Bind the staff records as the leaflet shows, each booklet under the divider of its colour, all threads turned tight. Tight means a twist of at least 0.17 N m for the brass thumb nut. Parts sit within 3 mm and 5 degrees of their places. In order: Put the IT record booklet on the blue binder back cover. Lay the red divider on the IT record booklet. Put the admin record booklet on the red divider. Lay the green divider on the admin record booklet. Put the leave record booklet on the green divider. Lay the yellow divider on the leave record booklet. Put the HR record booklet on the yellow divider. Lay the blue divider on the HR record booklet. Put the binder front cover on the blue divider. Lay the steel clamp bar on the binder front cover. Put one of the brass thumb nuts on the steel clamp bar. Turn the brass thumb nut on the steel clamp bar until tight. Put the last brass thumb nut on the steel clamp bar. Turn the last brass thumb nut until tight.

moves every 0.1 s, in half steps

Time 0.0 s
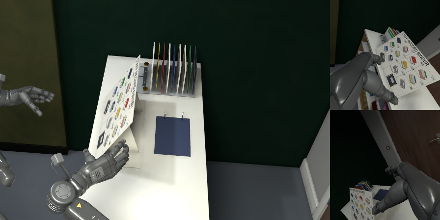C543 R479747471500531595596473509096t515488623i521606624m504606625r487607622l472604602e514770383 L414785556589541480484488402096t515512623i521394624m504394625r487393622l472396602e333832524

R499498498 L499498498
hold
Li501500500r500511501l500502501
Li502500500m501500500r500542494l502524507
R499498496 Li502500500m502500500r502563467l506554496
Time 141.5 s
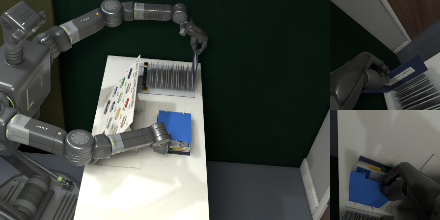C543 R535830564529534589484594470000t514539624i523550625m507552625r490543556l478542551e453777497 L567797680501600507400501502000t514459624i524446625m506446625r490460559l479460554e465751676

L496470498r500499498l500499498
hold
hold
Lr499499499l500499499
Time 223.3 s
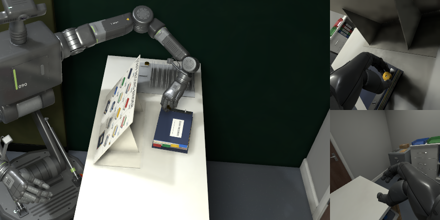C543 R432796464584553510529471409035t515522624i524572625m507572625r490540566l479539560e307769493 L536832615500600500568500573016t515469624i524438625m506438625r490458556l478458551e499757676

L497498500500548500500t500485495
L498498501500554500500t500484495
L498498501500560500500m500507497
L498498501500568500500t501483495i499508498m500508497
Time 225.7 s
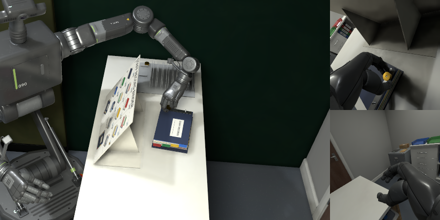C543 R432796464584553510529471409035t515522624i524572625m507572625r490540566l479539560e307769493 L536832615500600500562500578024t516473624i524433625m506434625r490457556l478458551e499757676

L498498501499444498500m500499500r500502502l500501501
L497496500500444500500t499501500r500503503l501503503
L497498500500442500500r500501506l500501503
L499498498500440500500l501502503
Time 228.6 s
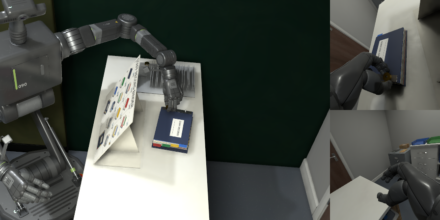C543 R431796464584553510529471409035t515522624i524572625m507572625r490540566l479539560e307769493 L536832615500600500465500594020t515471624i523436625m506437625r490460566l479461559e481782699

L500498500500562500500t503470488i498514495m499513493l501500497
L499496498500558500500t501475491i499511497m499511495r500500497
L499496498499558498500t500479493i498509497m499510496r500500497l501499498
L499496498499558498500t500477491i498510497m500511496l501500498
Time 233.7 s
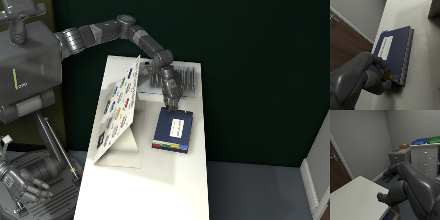C543 R431796464584553510529471409035t515522624i524572625m507572625r490540566l479539560e307769493 L536832615500600500448500585022t514472624i524435625m507434625r490457556l478459551e479784700

hold
L499500498
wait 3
Lt501497501i499503501m500504501r500503510l501502509
L499498498500502500500
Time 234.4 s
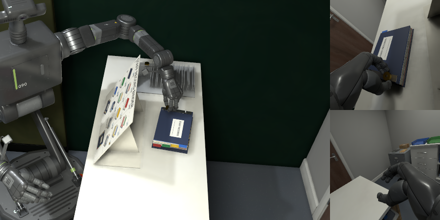C543 R431796464584553510529471409035t515522624i524572625m507572625r490540566l479539560e307769493 L536832615500600500448500585021t514471624i524436625m507435625r490458558l479459553e480784700

L500498497500516500500t501496500i500499500m500504500r500502508
L500500497500532500500t501490497i499505498m499504498r500500502l500500501
L500500500500550500500t502480493i499509497m499508496r500500497l500500497
L500498500500560500500t502477492i498511497m499509496
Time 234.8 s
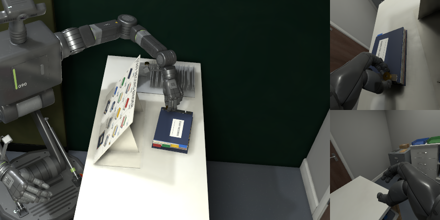C543 R431796464584553510529471409035t515522624i524572625m507572625r490540566l479539560e307769493 L536832615500600500464500593017t515470624i524437625m506438625r490460565l479461559e481783699

L499498498500564500500t501480493r500500497
L499498498500562500500t500484495i499509497m500506497r500500497l501499498
L499498498500558500500m500505498l501499498
L499498498500556500500t500485495r500500497l501499498
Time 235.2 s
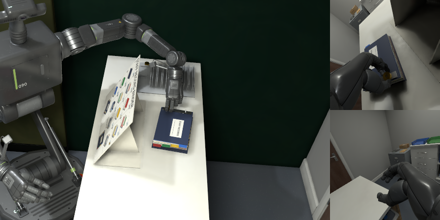C543 R432796464584553510529471409035t515522624i524572625m507572625r490540566l479539560e307769493 L536832615499600500504500600016t515469624i524437625m506438625r490460561l479460555e487778694

L499498498499558498500i499508498r500499497l500500498
L499498498499558498500
L499498498500556500500r500499498l500500498
L497498500502556499500
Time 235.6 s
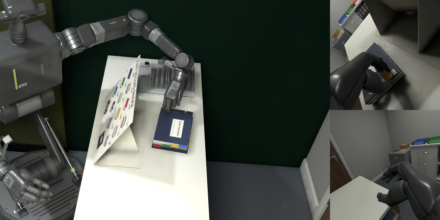C543 R432796464584553510529471409035t515522624i524572625m507572625r490540566l479539560e307769493 L536832615500600500537500593016t515469624i524437625m506438625r490459558l479460553e494767686

L497498500500556500500e534452442
L497498500500558500500t500486496r499499499l500499499
L497498500500560500500
L497498500502564499500l500499499
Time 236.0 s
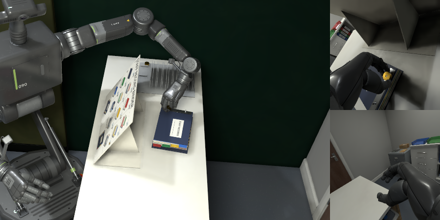C543 R432796464584553510529471409035t515522624i524572625m507572625r490540566l479539560e307769493 L536832615500600500572500569017t515469624i524437625m506438625r490458557l478459552e500759674

L497498500500568500500m501505498r500499499
L498498501500576500500
L498498501500588500500t500486496
L498498501500602497500
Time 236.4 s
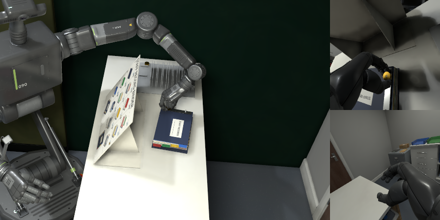C543 R432796464584553510529471409035t515522624i524572625m507572625r490540566l479539560e307769493 L536832615500600500597500525017t514469624i524437625m507438625r490457556l478458551e505756660

L498498501499612498500
L498498501500610500500
L498498501500576500500
hold
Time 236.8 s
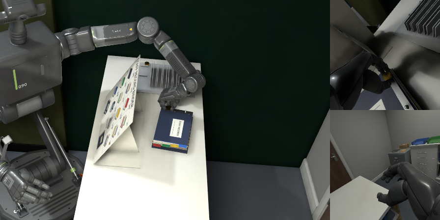C543 R431796464584553510529471409035t515522624i524572625m507572625r490540566l479539560e307769493 L536832615500600500591500459017t514469624i524437625m507438625r490457556l478458551e507754648

L500498503500506500500t500487496i498507498m499504498
hold
hold
L498498501500478500500t501494498i500504499m500502499
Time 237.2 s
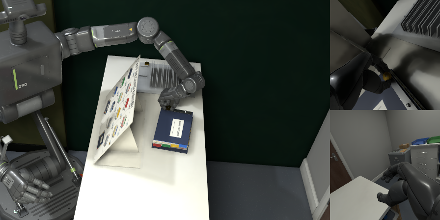C543 R431796464584553510529471409035t515522624i524572625m507572625r490540566l479539560e307769493 L536832615500600500590500457017t514469624i523437625m506438625r490457556l478458551e507753648

L498498501500452500500t501500500i501500500m501500500
L498498501499418498500t500501500i500499500m501499500
L498498501499396498500t501501500i500498500m500499500
L498498501500384500500t501502500i500498500m500499500
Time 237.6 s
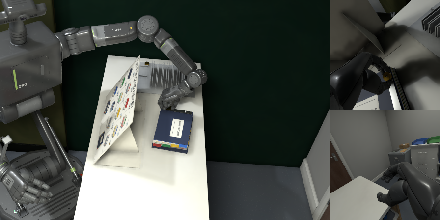C543 R432796464584553510529471409035t515522624i524572625m507572625r490540566l479539560e307769493 L536832615500600500600500492020t513471624i524436625m507436625r490457556l478458551e506755655

L498498501500386500500t501502500i500497500m500498500
L498498501500396500500i500497500
L497498500500408500500t500501500
L497498500500420500500
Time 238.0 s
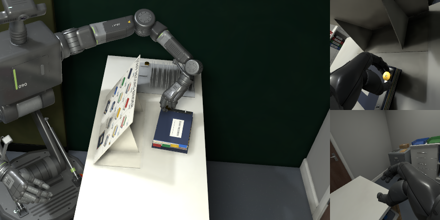C543 R432796464584553510529471409035t515522624i524572625m507572625r490540566l479539560e307769493 L536832615500600501575499566025t514473624i524433625m507434625r490457556l478458551e501759673

L497498500499426498500
L498498501499428498500r500501502l500501501
L497498500498428501500t501500500r500503503l500500503
L497496500498428501500m500499500r500502506l500501503
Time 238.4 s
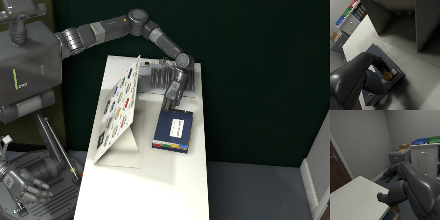C543 R432796464584553510529471409035t515522624i524572625m507572625r490540566l479539560e307769493 L536832615500600500535500594025t514473624i524432625m507434625r490459558l478459552e493770688

L497496500500426500500r500501504l501502506e453574550
L500496500500424500500
L500498500500422500500r500500502
L498500501500418500500t500501500r500500502l500500502
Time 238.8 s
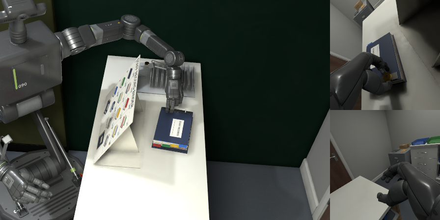C543 R431796464584553510529471409035t515522624i524572625m507572625r490540566l479539560e307769493 L536832615500600500485500599026t515473624i524432625m507433625r490460562l479461558e484782696

L497498500500420500500r500500502e469516525
L499496498500444500500r500500502
L499496498500474500500r500500502
Lr500500502
